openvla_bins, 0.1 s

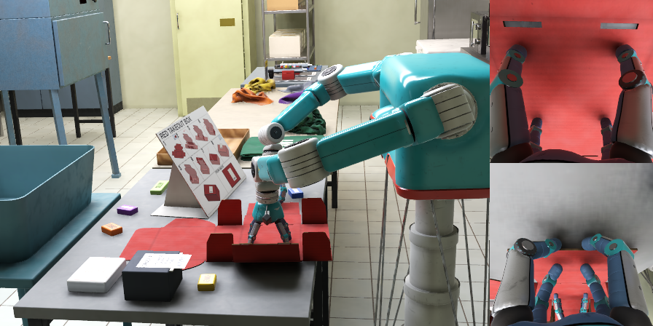R 88 121 2071, 2 99 -12, 65 -10 -76, 39, tips 0 -26 123, 27 0 123, 0 27 123, -26 0 123. L 65 219 1762, 4 96 28, -75 22 -63, 126, tips 0 73 123, 73 0 123, 0 -73 123, -73 0 123. Base. Camera 714, -4 -96 -28

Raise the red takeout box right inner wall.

128 127 126 114 128 129 81 128 128 128 128 128 128 128 128 128 128 128 128 128 128 128 128 128 128 237 128 128 128 128 128 128 128 128 128 128 128 128 128 128 128
